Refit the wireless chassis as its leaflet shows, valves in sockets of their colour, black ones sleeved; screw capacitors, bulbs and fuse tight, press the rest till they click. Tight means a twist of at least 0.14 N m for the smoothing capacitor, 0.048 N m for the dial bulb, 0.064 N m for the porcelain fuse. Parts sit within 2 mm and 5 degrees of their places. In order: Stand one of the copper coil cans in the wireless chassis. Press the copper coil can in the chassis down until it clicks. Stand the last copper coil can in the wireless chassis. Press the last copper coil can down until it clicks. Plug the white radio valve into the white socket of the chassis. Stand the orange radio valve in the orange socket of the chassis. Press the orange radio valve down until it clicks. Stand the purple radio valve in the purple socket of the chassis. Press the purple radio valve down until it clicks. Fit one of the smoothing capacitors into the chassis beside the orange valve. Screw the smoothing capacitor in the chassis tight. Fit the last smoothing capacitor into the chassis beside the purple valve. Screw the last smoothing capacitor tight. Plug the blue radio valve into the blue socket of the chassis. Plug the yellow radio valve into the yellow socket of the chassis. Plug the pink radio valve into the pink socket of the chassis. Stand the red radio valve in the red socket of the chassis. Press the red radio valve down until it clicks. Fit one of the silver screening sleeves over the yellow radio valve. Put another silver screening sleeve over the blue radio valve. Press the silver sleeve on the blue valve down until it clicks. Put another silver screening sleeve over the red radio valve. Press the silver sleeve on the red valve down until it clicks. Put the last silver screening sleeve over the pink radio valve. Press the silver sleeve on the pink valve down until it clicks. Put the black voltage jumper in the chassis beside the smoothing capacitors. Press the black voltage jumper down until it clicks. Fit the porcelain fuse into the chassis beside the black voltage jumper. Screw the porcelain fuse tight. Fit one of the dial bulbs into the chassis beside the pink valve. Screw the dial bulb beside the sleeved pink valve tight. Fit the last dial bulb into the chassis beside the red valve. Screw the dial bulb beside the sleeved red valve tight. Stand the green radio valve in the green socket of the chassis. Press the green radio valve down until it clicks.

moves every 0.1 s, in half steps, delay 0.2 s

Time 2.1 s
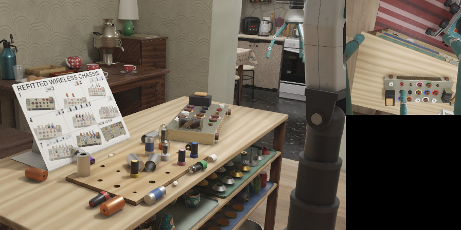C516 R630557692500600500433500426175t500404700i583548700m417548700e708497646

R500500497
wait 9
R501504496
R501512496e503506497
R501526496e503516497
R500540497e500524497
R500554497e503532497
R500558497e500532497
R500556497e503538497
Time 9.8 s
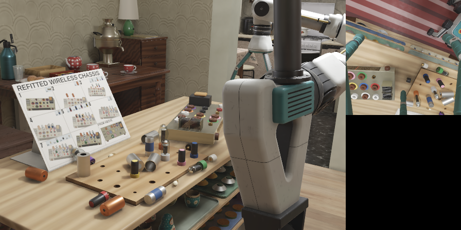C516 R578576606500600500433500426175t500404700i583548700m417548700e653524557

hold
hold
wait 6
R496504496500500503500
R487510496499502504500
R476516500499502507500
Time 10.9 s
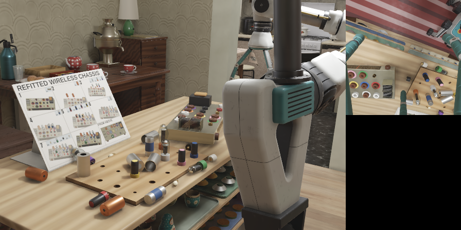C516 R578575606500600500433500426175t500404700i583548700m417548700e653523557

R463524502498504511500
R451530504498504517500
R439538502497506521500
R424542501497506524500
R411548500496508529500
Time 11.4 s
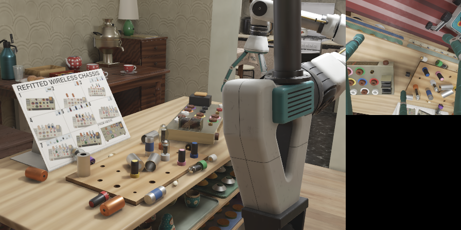C516 R570580607491600498432493427175t500404700i583548700m417548700e652528560

R395550497492508533500
R382552493491510537500
R369550490488512540500
R356548484485514543500
R343542474481514548500
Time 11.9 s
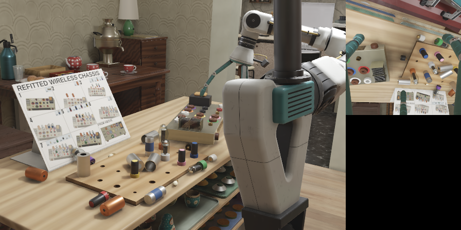C516 R547589606469595494431473433175t500404700i583548700m417548700e648539567

R332536465479514551500
R322528456474514552500e451586537
R314518446469514555500e445584534
R307504434465514557500e438584533
R305490424461514559500e431588529
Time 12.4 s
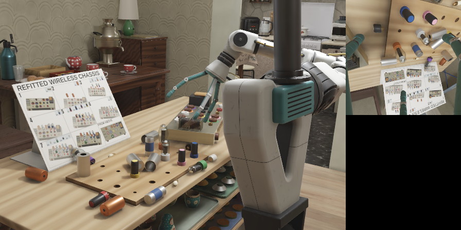C516 R511595599439578484440441446175t500404700i583548700m417548700e638557575

R304476415456516560500e423594525
R306462422455518559500e412594523
R314450446456524558500e405590519
R336444482464528549500e406576515
R365442510475532542500e416558510
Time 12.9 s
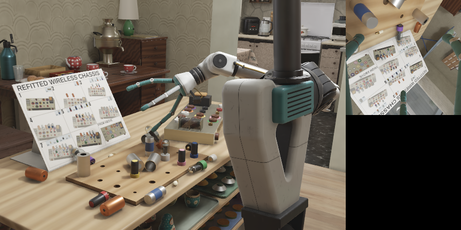C516 R470588585413542475465410474175t500404700i583548700m417548700e621577581

R388438523484530536500e425544508
R402434519489526536500e430534507
R410426505492520536500e428530505
R414420482493514537500e427528504
R420414455493506537500e424526501
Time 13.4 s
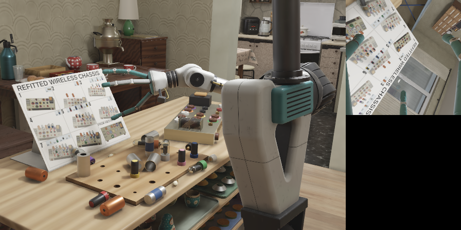C516 R445574589402514489486401491175t500404699i583548700m417548700e604587582

R424410429496496540500e421520501
R431408409503490538500e421512501
R441406395518484537500e422500506
R450406388534484534500e425484508
R457410386554484533500e430468512
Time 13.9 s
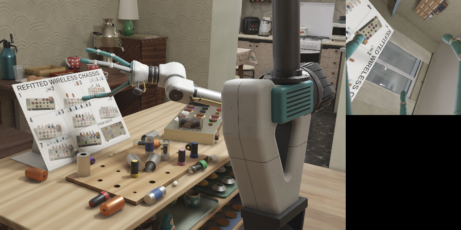C516 R430554576401489487512401492175t500404699i583548700m417548700e588591583

R464418384570486530500e434452516
R468432380581486530500e439440517
R472452375588486525500e443432519
R475472370590484522500e443428516
R477494358590480519500e441424514
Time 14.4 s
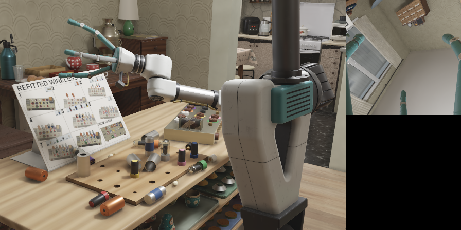C516 R423537552407479469534419452175t500404699i583548700m417548700e574583585

R479514344590472516500e435424509
R485534325590464511500e427420504
R492554315588458504500e422420497
R499580316586456497500e413414489
R505602333587458490500e416412483
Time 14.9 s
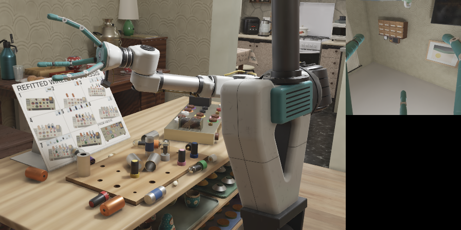C516 R419540518417496444554465423175t500404699i583548700m417548700e561569587

R505620362588464485500e421410480
R505628399590470484500e424410474
R501632436590478484500e429410471
R496628472587484484500e435412468
R490618505586492486500e440414465
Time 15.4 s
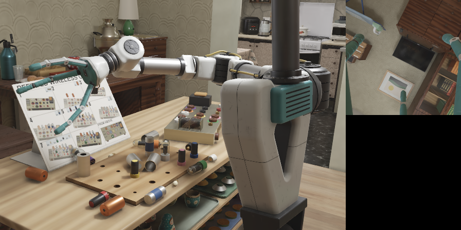C516 R421566491434540436571505430175t500404699i583548700m417548700e544552582

R485604532584498487500e446416462
R480586555582504490500e450420460
R475566569577508492500e454424459
R473548581572512495500e461428460
R472530585568514496500e467428459
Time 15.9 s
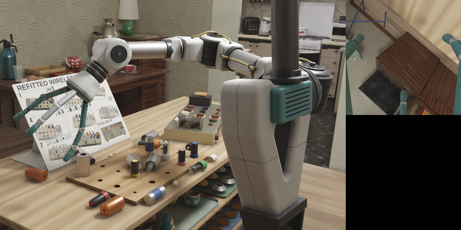C516 R418589499440573468574536444175t500404699i583548700m417548700e533537575

R472514585564514501500e471434460
R473500584557514503500e475446464
R474490579553514504500
R478482572546514506500
R481478561540512506500
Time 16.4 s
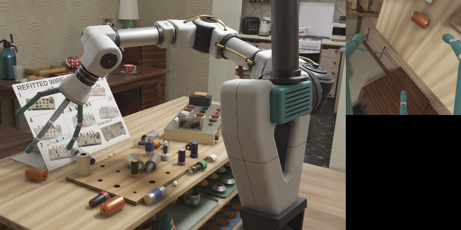C516 R413592520439579506569558457175t500404699i583548700m417548700e528525568

R483476552533512505500
R487480542526510504500
R489482530520508505500
R493488520516506503500
R495492512
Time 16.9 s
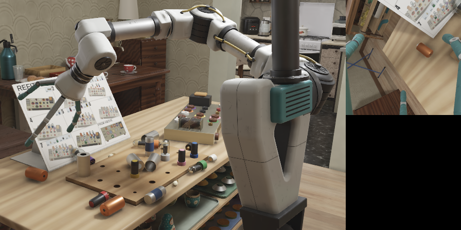C516 R409587532437573528564569466175t500404699i583548700m417548700e525518563

hold
hold
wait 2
R499504499t500503500i498499500m502499500
R496508499t500508502i490494503m510494503
R494514500t500502500i499499500m501499500
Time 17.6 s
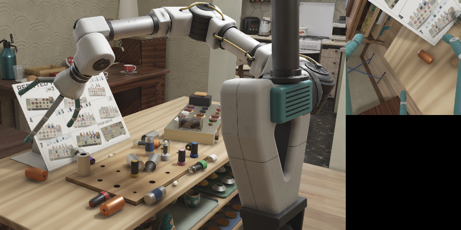C516 R408586534437571532563571468175t500404700i583548700m417548700e525517562

R494518500t500504499i497499499m503499499
R494520500t500502499i500500498m500500498
R494520500t500504499i496498499m504498499
R496518499t500505500i496498500m504498500
R496516499t500505500i496497500m504497500
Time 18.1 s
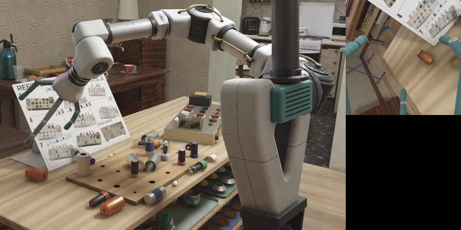C516 R407589535437571532563571468164t500412699i576544699m424544699e524518562

R499516499t500506500i496497500m504497500
R499516499t500505500i496497500m504497500
R499516499t500505500i496498500m504498500
R499516499t500506500i496498500m504498500
R499514499t500505500i496498500m504498500
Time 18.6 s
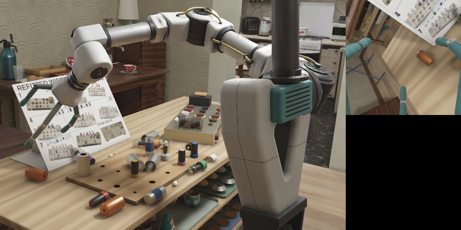C516 R406592535437571532563571468147t500420699i570540700m430540700e523520562

R499514499t500504500i496498500m504498500
R499514499t500509501i489494501m511494501
R499514499t500520501i476486502m524486502
R499516499t500502500i498499500m502499500
R499516499t500507500i492495500m508495500
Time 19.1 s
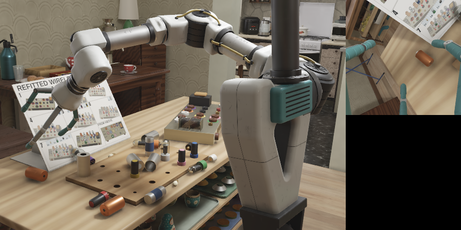C516 R406595535437571532563571468126t500430700i560535700m440535700e522521562

R497516497t500493499i509505498m491505498
R497514497t500501500i501501499m499501499
R497514497
R500514497t500503500i497499500m503499500
R500514497t500504500i493496500m507496500
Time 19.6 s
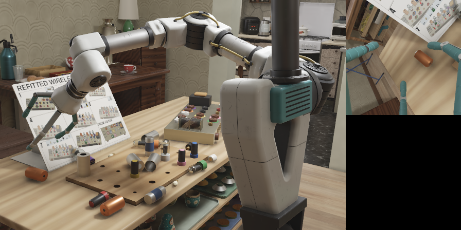C516 R405598536437571532563571468116t500435700i556532700m444532700e521523562

R500514497t500517499i478487499m522487499
R499516499t500503500i498499500m502499500
R499516499t500508500i492495500m508495500
R499516499t500497500i507504500m493504500
R500516497t500503500i500500499m500500499
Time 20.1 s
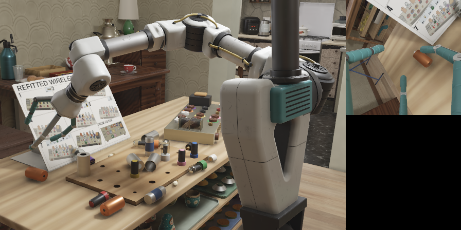C516 R405601536437571532563571468093t500445700i545526700m455526700e521525562

R500516497i502501500m498501500
R500516497
R499514499
R499514499t500502500i498498500m502498500
R499514499t500505500i494496500m506496500
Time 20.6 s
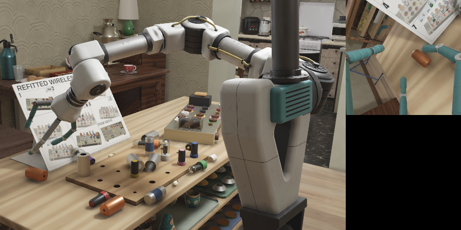C516 R405604536437571532563571468091t500448700i545526700m455526700e520527562

R500516497t500516498i480489497m520489497
R500516497t500503500i497499500m503499500
R500516497t500509499i490495499m510495499
R500514497t500498501i506503502m494503502
R499514499t500502500i500500501m500500501
